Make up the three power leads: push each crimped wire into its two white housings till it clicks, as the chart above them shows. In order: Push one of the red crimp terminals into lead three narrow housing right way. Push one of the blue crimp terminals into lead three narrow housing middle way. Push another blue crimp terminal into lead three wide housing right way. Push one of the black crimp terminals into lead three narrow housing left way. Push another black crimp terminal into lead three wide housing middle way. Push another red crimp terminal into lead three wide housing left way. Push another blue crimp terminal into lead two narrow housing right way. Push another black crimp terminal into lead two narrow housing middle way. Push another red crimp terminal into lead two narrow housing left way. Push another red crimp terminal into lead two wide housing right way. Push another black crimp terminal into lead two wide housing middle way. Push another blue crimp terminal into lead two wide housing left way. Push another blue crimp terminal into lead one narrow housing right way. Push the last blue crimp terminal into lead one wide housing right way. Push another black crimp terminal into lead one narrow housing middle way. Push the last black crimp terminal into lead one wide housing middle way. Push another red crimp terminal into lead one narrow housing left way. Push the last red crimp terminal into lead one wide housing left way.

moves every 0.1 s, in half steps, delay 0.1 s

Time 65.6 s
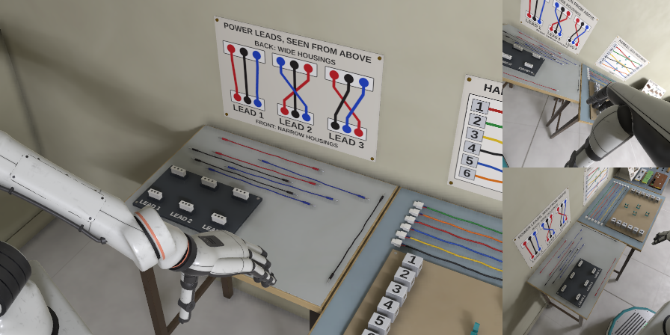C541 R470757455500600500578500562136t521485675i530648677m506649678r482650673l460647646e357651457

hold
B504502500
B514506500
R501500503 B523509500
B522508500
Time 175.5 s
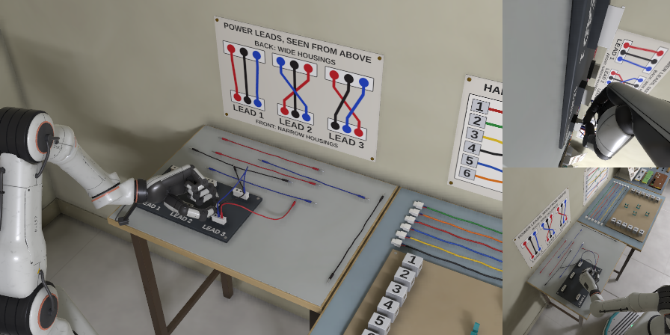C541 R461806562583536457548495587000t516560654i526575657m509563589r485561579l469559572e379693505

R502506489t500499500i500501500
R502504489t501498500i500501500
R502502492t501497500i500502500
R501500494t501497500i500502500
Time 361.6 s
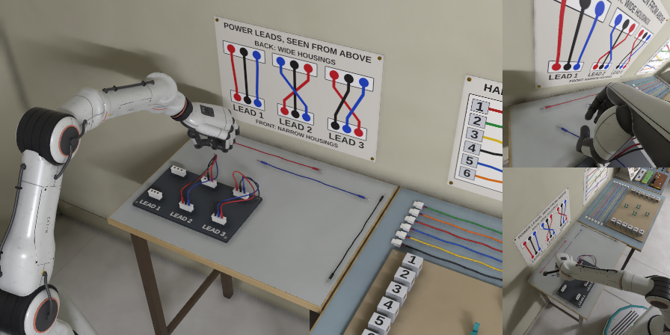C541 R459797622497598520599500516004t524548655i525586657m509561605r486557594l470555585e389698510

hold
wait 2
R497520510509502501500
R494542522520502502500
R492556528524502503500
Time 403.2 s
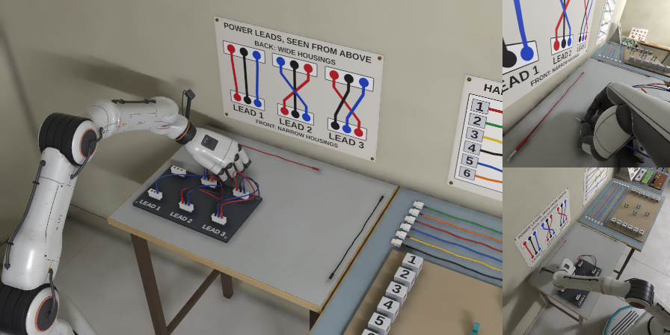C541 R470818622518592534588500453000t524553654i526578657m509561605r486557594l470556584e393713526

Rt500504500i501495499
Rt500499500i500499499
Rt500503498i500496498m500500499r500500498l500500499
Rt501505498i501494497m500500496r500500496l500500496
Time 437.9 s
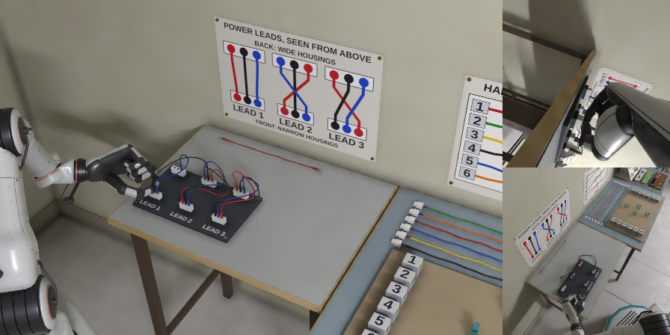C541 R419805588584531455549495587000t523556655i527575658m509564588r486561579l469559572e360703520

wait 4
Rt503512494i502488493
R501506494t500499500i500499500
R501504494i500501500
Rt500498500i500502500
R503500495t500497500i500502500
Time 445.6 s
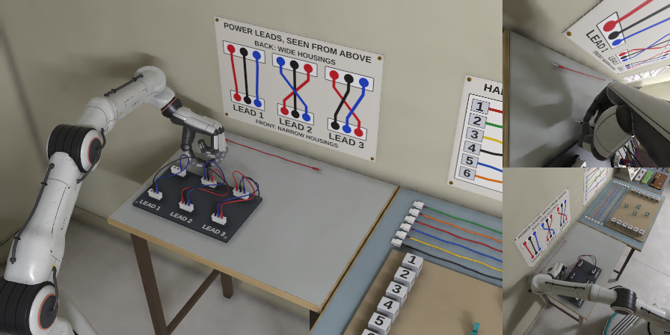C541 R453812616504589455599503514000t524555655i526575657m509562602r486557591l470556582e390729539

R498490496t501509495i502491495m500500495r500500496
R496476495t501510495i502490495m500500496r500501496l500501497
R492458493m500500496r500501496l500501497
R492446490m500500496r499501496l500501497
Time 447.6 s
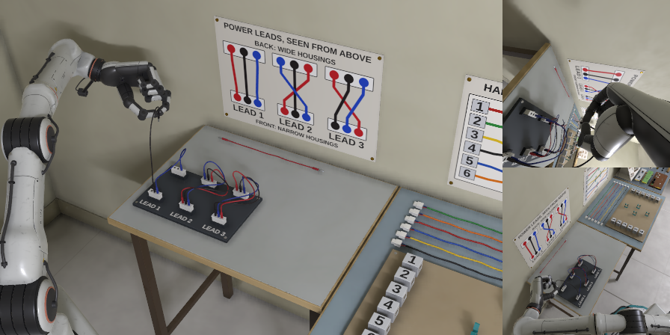C541 R425768618556547432578497562000t525555655i528575657m509564589r486560580l469559572e367720536

R528598480486484492500
R525588482492490498500
R519574484497496501500
R514558485
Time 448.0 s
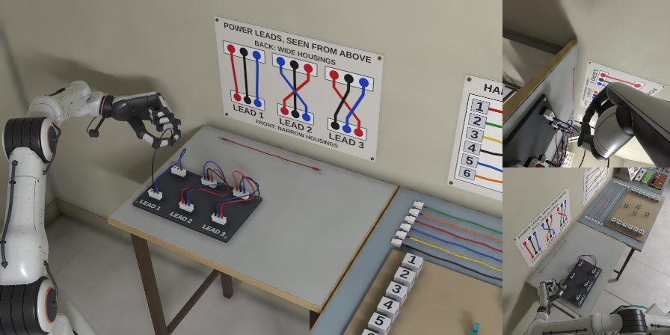C541 R432788615566535433571500570000t525555655i528575657m509564589r486560580l469559572e368721537

R509538489
hold
hold
R499496497
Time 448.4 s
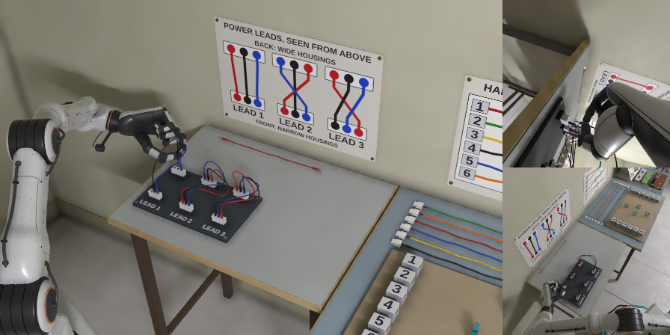C541 R434797613566535434571500571000t525555655i528575657m509564589r486560580l469559572e369723538

hold
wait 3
R500500496
R500502493502500501500
R498506492
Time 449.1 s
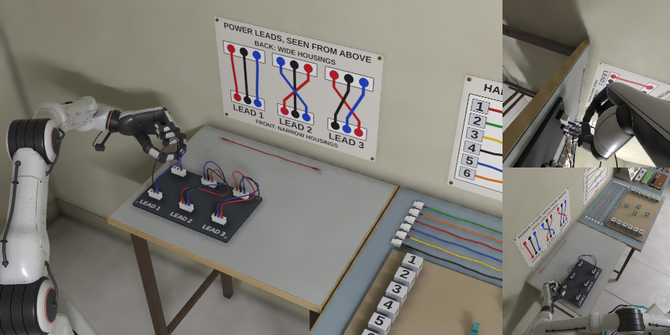C541 R434797613566536434571500571000t525555655i528575657m509564589r486560580l469559572e369722538

R498506492
R498506492
R499504495
R499504497
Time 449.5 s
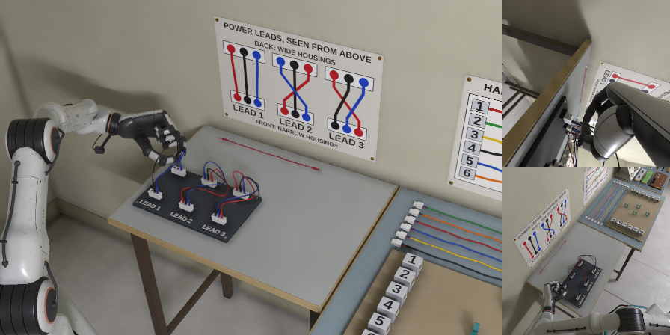C541 R434799611566536434571500571000t525555655i528575657m509564589r486560580l469559572e369722537

R499504497
R499504497t502510495r499501499
R499502497
R499502497
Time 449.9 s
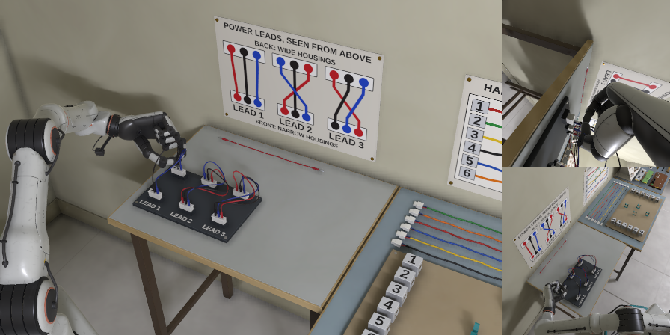C541 R434800611566536434571500571000t525555655i528575657m509564589r486560579l469559572e369722538

R499502497
R499502497
R499502497
R499502497
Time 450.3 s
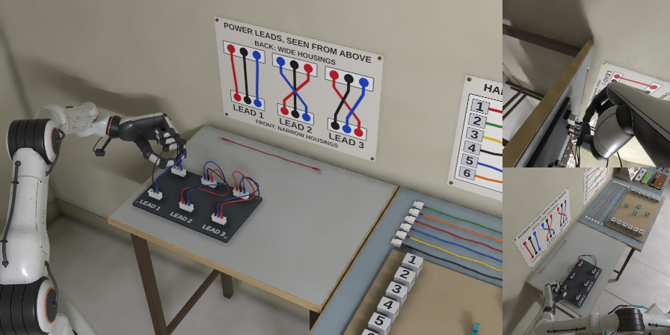C541 R434801611566536434571500571000t525555655i528575657m509564589r485561579l469559572e369722538

R499504497
R499498497
hold
R499496497
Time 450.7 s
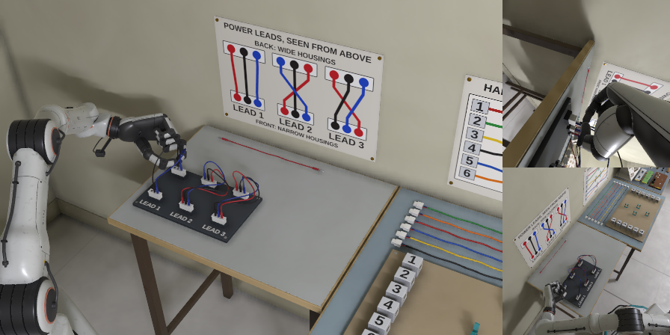C541 R434802611566537434571500571000t525555655i528575657m509564589r485561579l469559572e369723538

hold
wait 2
R498498499t503514492i502487492m500500501r500500501
Rt504521488i503481487l500500501
R498502496t504523486i501478484
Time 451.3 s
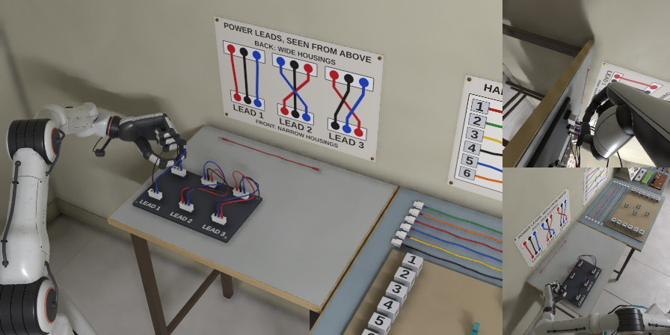C541 R434801611566537434571500571000t526555655i530575658m509564589r485561579l469559572e369723538

Rt503522487i499479485r500501499l501500500
Rt504520489m500500499l501500499
R498498499
R498500499
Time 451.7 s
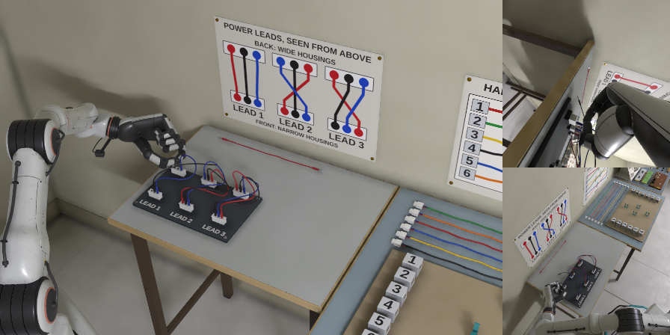C541 R433802611566537434571500571000t523559653i527572656m509564590r486561580l469559573e369723538

hold
R498500496
Rt505519489i504481487
Rt504514492i503485490m500501497r500501497l500501498
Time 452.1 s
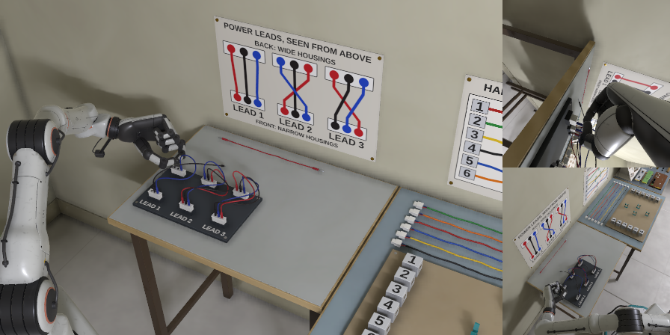C541 R433802611566537434571500571000t523559653i527572656m509564589r486561579l469559572e368723538

R501498498t504510494i503490493m500501496l500501497
Rt503505497i502494496r500501497l499501497
Rt501500499i498499499m500501497r500501497l499501498
Rt500496501i495504501m500501500r500502499l500501500
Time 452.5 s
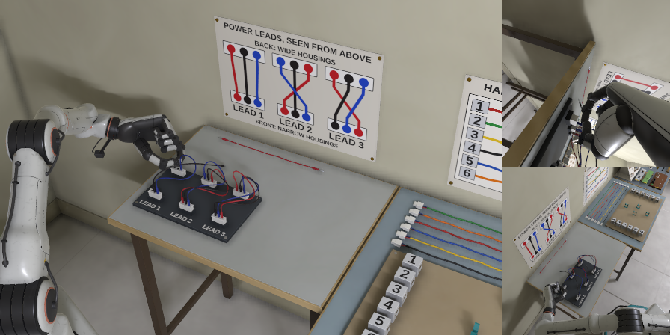C541 R433802611566537434571500571000t524559653i533572655m509565585r486562577l468560569e368723538

R499496497t500496501i498503501m500500502r500500501l501499502
R499490497t500494501i499506501m500498507r500499502l502496503
R499482497t500492501i498510501m500494512r499498509l501498508
R501468498t500491501i498511500m500495514r500494512l502496513
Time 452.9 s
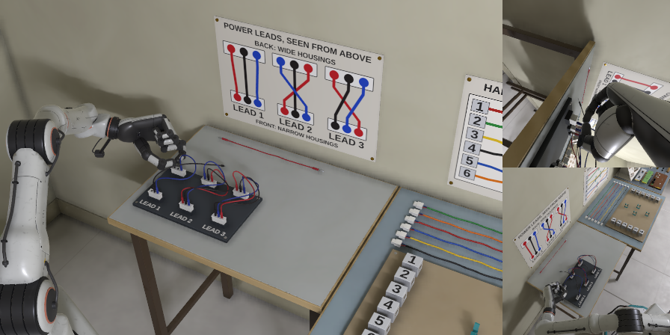C541 R433802611566536434571500571000t524554653i528577657m509565587r486562577l468559570e368723538

R502454501506504501500t500495501m500500513r500497513
R507442504521516503500i499503500m500502508
R512440507536528505500i499500500m500502504r500501504l501500503
R518444513543532507500r500500502
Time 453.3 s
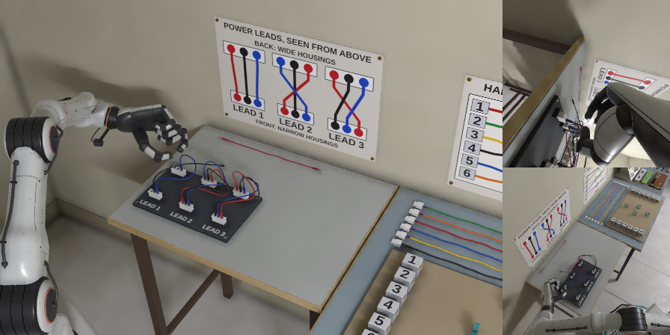C541 R433793612562542434574496567007t524546655i526587657m509561604r486557592l470555583e369720536

R523454516543534507500t501501500l500500501
R532472512541534506500
R540488508542532504500
R542500504542532504500
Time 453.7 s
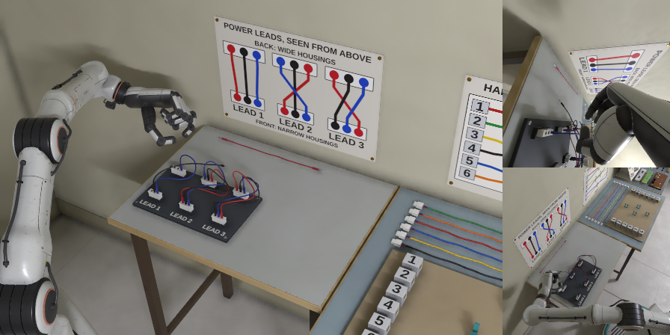C541 R438785616542566438589483542006t524547655i525587657m509562605r486557593l470555585e374721537

R543506502544532505500t500501500
R543512498544532505500
R546514497544532505500
R549518497544532505500
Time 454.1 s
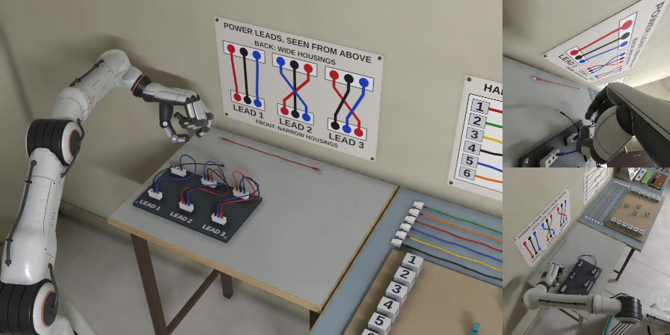C541 R446788617525586455597477511006t525547655i525587657m509562605r486557593l470555585e381722537

R554522495539530505500
R554524495526518504500
R546522497513508501500
R524512498
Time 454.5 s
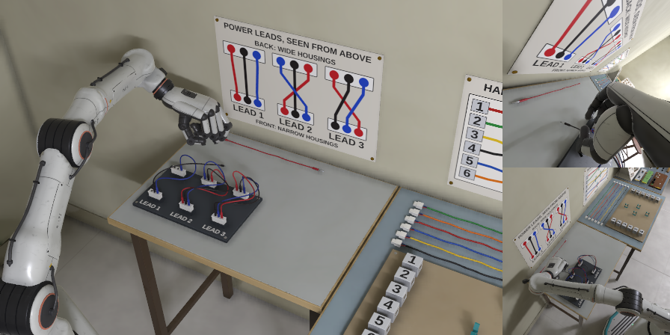C541 R457794618514596475597482485006t524548655i525587657m509562605r486557593l470555585e388722535

R505500499
hold
hold
hold
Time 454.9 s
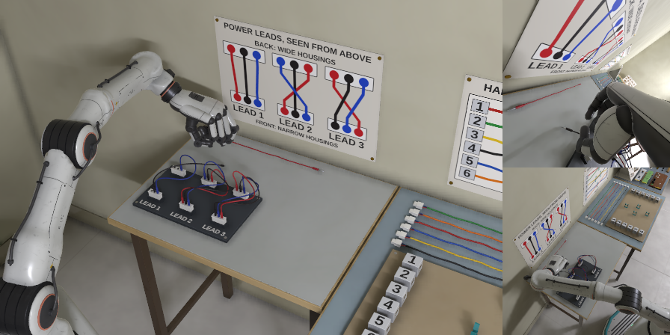C541 R460796618514596477597482484005t524548655i525587657m509562605r486557593l470555585e389723535

hold
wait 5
R503516502495502501500
R506536506489506503500
R509556505484506504500
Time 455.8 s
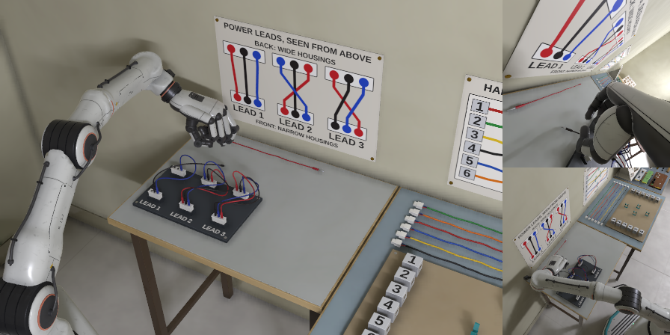C541 R461797619514596476597482484005t524548655i525587657m509562605r486557593l470555585e390725536

R508558498485506502500
R508550491490504501500
R505536487
R503518488
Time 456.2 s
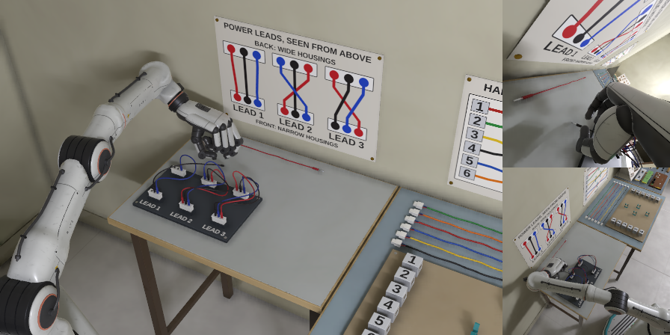C541 R462809619511593465597482481005t524548655i525587657m509562605r486557593l470555585e392741543

R501510494
R499502497
R499502497
hold
